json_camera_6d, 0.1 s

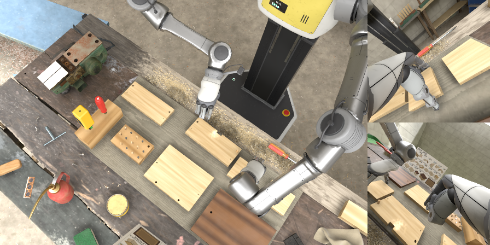R 88 -22 1183, -6 68 73, -36 67 -65, 0, tips 23 48 87, 19 51 134, 6 48 81, -11 43 71. L 263 216 1246, -2 40 92, -61 72 -33, 102, tips 9 8 134, 25 -109 136, 7 -111 135, -12 -111 131. Base. Camera 2055, 2 -40 -92
{"right": {"position": [0.088, -0.022, 1.183], "rotation": [0.929, 0.303, -0.210, -0.364, 0.666, -0.651], "gripper": 0.000, "thumb": [0.023, 0.048, 0.087], "index": [0.019, 0.051, 0.134], "middle": [0.006, 0.048, 0.081], "ring": [-0.011, 0.043, 0.071]}, "left": {"position": [0.263, 0.216, 1.246], "rotation": [0.790, 0.568, -0.229, -0.612, 0.720, -0.326], "gripper": 0.102, "thumb": [0.009, 0.008, 0.134], "index": [0.025, -0.109, 0.136], "middle": [0.007, -0.111, 0.135], "ring": [-0.012, -0.111, 0.131]}, "base": [0.000, 0.000, 0.000]}

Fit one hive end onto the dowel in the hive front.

{"right": {"position": [0.088, -0.022, 1.183], "rotation": [0.930, 0.304, -0.209, -0.364, 0.666, -0.651], "gripper": 0.000, "thumb": [0.023, 0.048, 0.087], "index": [0.018, 0.052, 0.135], "middle": [0.006, 0.048, 0.080], "ring": [-0.011, 0.043, 0.071]}, "left": {"position": [0.263, 0.216, 1.248], "rotation": [0.790, 0.569, -0.230, -0.613, 0.719, -0.327], "gripper": 0.102, "thumb": [0.009, 0.008, 0.134], "index": [0.025, -0.111, 0.136], "middle": [0.007, -0.111, 0.135], "ring": [-0.012, -0.111, 0.131]}, "base": [0.000, 0.000, 0.000]}
